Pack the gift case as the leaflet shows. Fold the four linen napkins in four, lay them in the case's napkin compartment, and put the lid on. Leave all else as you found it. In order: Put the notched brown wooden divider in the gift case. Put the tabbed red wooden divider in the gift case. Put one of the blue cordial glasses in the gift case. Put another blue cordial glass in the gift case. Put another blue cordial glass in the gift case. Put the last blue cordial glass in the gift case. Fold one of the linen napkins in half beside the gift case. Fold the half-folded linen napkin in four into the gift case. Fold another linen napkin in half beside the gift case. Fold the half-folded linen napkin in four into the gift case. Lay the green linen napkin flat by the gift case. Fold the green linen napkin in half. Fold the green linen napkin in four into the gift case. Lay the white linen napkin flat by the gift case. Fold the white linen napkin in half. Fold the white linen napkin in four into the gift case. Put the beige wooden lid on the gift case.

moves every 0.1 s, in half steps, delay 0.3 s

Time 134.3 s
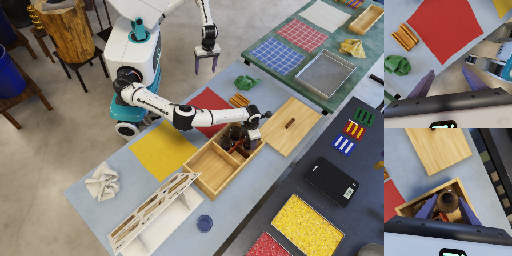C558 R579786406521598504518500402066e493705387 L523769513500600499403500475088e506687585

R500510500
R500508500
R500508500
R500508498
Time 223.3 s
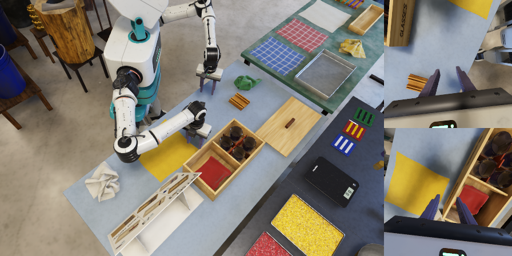C558 R503772398501600499590499456052e442708354 L522775476501600500405501531052e516693550

R460514538502490502500 L454506444500504500500
R469510529502492500500 L463504458
R478506522500494500500 L475502470
R489504511 L488500485
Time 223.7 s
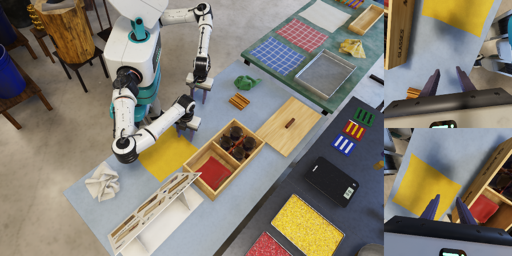C558 R493776408500600499593500464052e441709354 L510776462501600500406501533052e515694535

hold
R500500500
hold
B500500499
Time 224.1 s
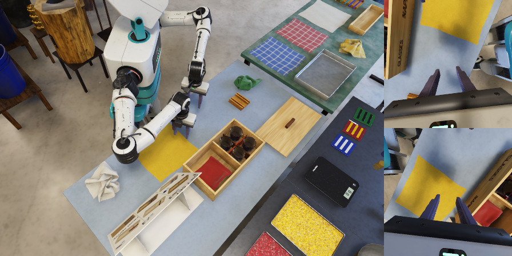C558 R490777411500600499594499466052e441709354 L506776458501600500406501533052e514694531

B500500492
B500500478
B500500462
R498500498 L498500498500502500500 B500500449
B500500439
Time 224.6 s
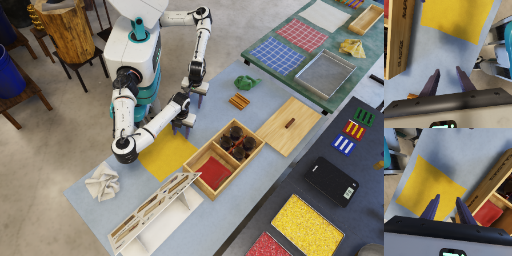C558 R489777410500600499594500465052e437709354 L506776457500600500406501535052e515694529

L500500498 B500500432
Le498494498 B500500429
B500500431
L500500500 B500500436
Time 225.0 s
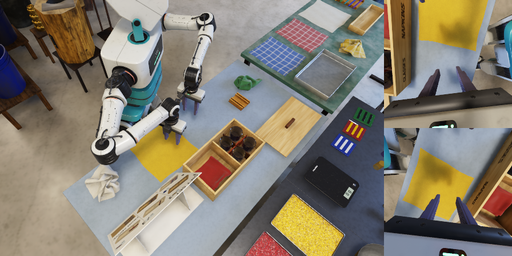C558 R474777400500600499587500450052e412709353 L499776444500600500414500550052e520694512

B500500444
B500500455
B500500470
L502500502 B500500486
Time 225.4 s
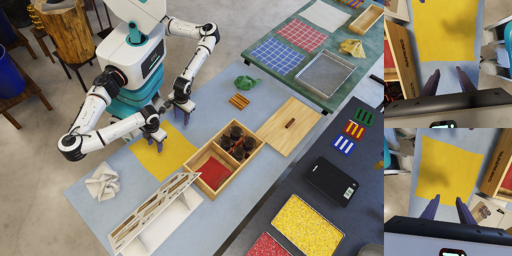C558 R455777392500600499575499433052e385709358 L487776429500600500426500567052e522693492

R502500502
hold
hold
hold
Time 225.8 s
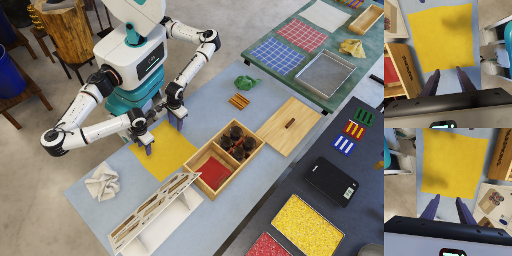C558 R447777389500600499569499428052e378709361 L483776425500600500431500572052e522693487

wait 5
R500502500 L500502500
R500514500 L500514500
R500530500 L502530500
R500548500 L502550500
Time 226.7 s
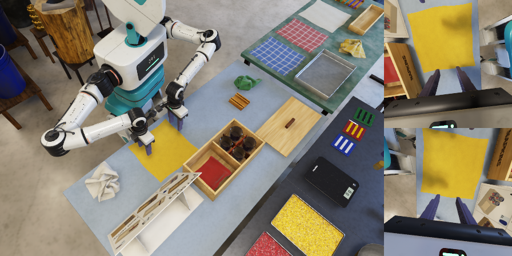C558 R447777390500600499569500428052e378709360 L483776425500600500431500572052e522694487

R500564500 L502566500
R500572500 L502572500
R500570500 L502570500e497534488
R500562500 L502564500500500500500e495530488
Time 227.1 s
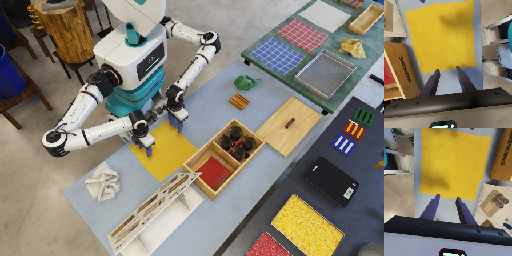C558 R447785390500600499569500428052e379711360 L483785425500600500431500572052e523699485

R500554500 L502556500e497530492
R500542500 L500542500e497524494
R500528500 L500528500e498512496
R500514500 L500514500e498508496
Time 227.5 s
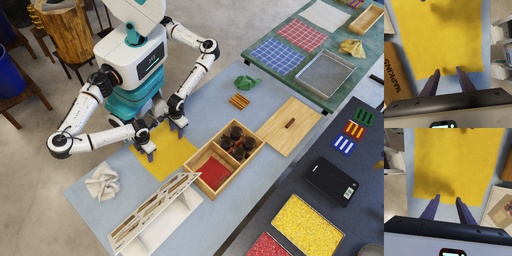C558 R447799390500600499569500428052e381714359 L483799425500600500431500572052e522707483

R500504502502500500500
hold
hold
L500500500
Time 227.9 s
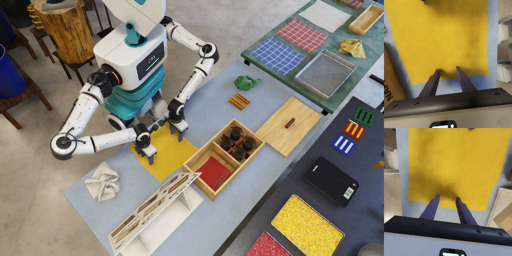C558 R447805390500600500569500428052e382715359 L484805425500600500431500572052e522709483

R500502500 L500502500
R500504500 L500504500
R500506500 L500504500
R500506498 L500504500
R500506498 L500504500
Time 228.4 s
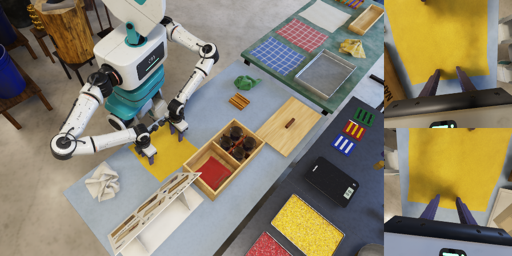C558 R447805390500600500569500428052e382715359 L484805425500600500431500572052e522709483

R500504500 L500504500
L500504500
R500502500
R500504500 L500502500
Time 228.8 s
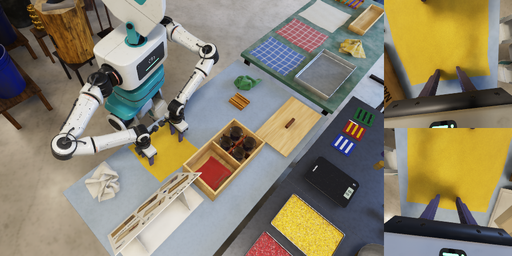C558 R447806390500600500569500428052e383715359 L484806425500600500431500572052e522709483

L500504500
hold
L500504500
hold
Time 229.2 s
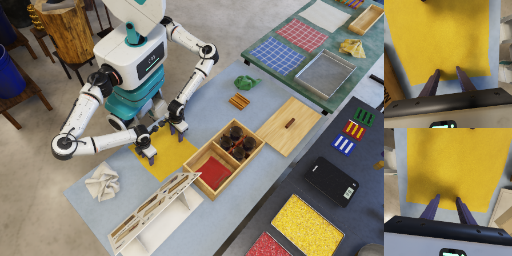C558 R447806390500600500569500428052e383716359 L484806425500600500431500572052e522710483

hold
R498504500500500500491 L500504500500500500492
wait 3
R500504500500500500497 L500506500500500500495
hold
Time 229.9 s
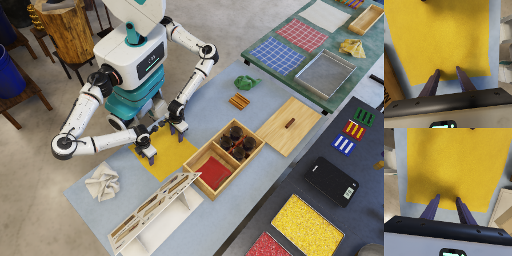C558 R447806390500600500569500428043e383716359 L484806425500600500431500572044e522710483

R500504500500500500497 L500504500
hold
hold
L500506500
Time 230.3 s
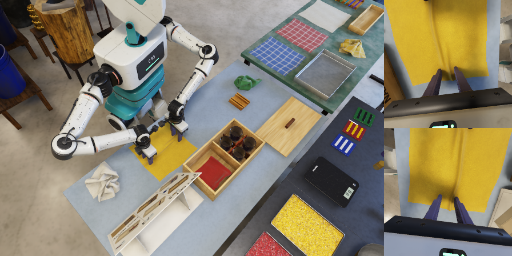C558 R447806390500600500570500428037e383716359 L484806425500600500431500572039e522710483

hold
L500504500
R500506500500500500503
hold
R500504500 L500506500
hold
R500504500500500500497
L500504500
hold
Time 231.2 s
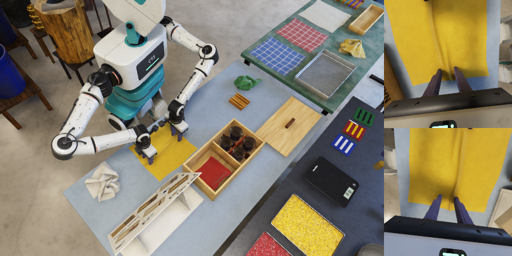C558 R447806390500600500570500428040e383716359 L484806425500600500431500572039e522710483

R500506500500500500509
hold
R500504498 L500506500
R498504500
hold
L500504500
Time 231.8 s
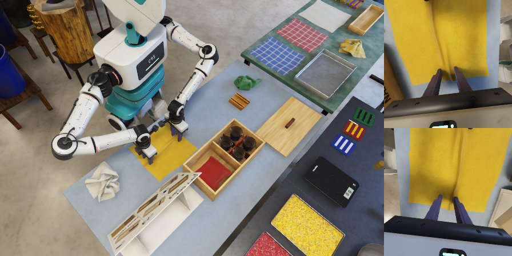C558 R447806390500600500570500428039e383716359 L484806425500600500431500572039e522710483

hold
hold
L500506500
hold
L500504500
hold
hold
L500506500
hold
hold
L500504500
R498506500
hold
R498504500
L500506500
hold
hold
L500504500
hold
hold
L500506500
hold
L500504500
hold
hold
L500506500
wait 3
R498506500500500500491 L500504500500500500492
hold
R498504500
L500506500
R500504498500500500496 L500506500500500500495
hold
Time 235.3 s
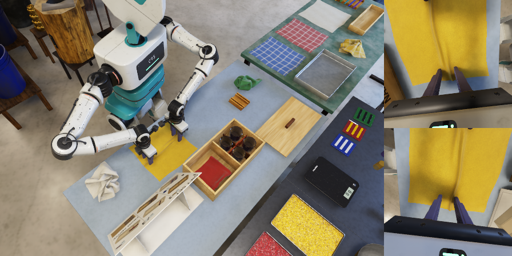C558 R447806390500600500570500428038e383716359 L484806425500600500431500572036e522710483

L500504500500500500497
R500506498
hold
L500506500
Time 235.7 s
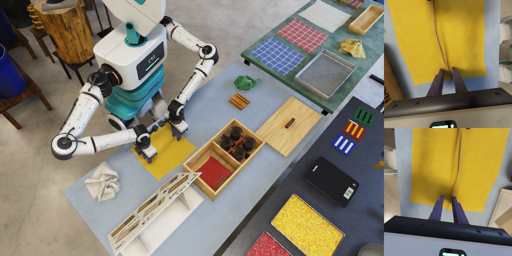C558 R447806390500600500570500428026e383716359 L483806425500600500431500572024e522710483

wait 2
R500504498500502500491 L500506500500500500492
hold
R500506498
L502504500
R500506498500500500492 L502504500502500500497
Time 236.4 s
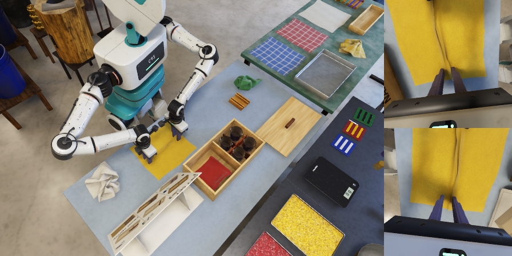C558 R447806390500600500569500428026e383716359 L483806425500600500431500572024e522710483

hold
R500504500 L500506500
hold
hold
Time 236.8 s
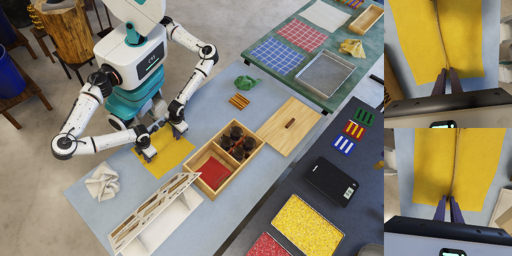C558 R447806390500600500569500428013e382716359 L484806425500600500431500572013e521710482

hold
hold
R500506498
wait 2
R500506500500500500494 L500506500500500500494
hold
R500504498
R500504498500500500497
L500504502500500500497
R500506500
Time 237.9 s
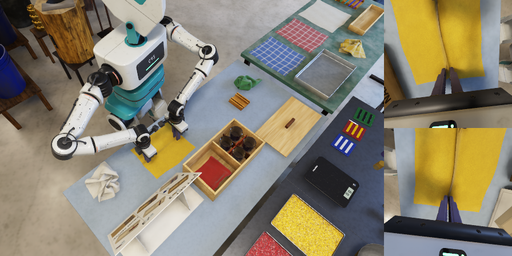C558 R447806390500600500569500428005e383716359 L483806425500600500431500572005e522710482

L500506500
hold
L500506502502500500497
hold
hold
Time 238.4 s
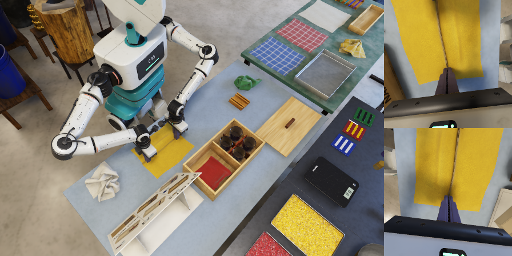C558 R447806390500600500569500428002e383716359 L483806425500600500431500572002e522710483

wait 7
R498494500 L500496502
R498482500 L500484502
R500468500 L502468500
R500458500 L502458500
R500450498 L502450500500498502500
R500446498 L500446502
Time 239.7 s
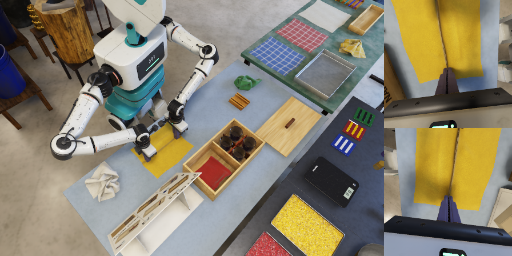C558 R447804390500600500569500428002e381715359 L483804425500600500431500572002e522708483

R500444500 L500444500500500500500
R500444500 L500444500e499464506
R500444500 L502444500
R500446500 L502444502
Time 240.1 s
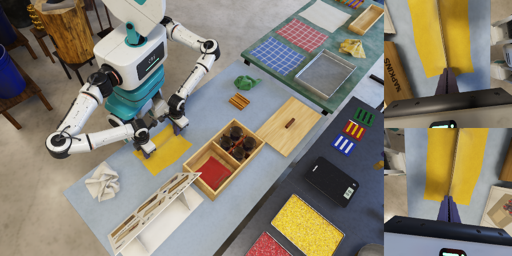C558 R447792390501600500569500428002e378713360 L484793425499600500430500572002e523703485

R500450504 L505450506
R503456508 L505454510
R508462515 L508462517
R512468521 L514470523
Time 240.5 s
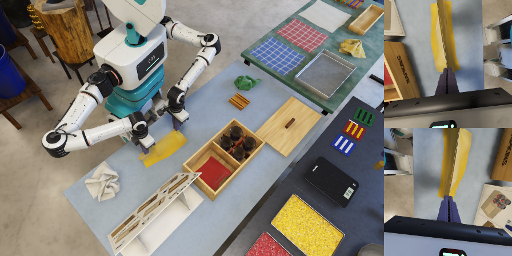C558 R447780390501600500569500428002e378710360 L484780425500600500431500572002e523696487

R517476528 L517478532e515478531
R520484534e541482490 L520484538
R520492540502498500500e548478493 L523492544
R523496546 L525496550502498500500
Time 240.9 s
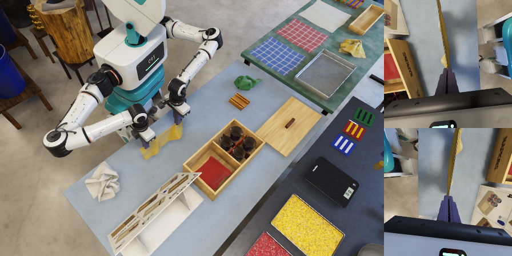C558 R449772394500600500569500428002e384708359 L486772429500600500431500572002e526692493

R525498550 L527498551
R527500549 L529500551
R527500549 L527500551
R525500550 L528500553
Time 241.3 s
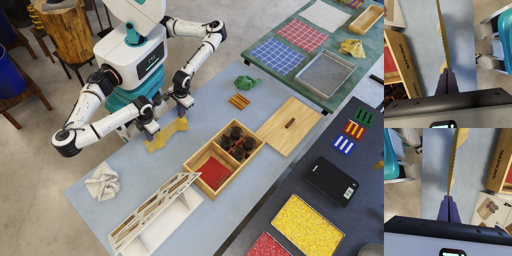C558 R454770403501600501570500428002e396703357 L490771439499600500430500572002e532689502

R525500550e569482509 L528500553
R527500549e570478513 L527500551
R527500549500498502500 L527500551502498500500
R525500550 L527498551
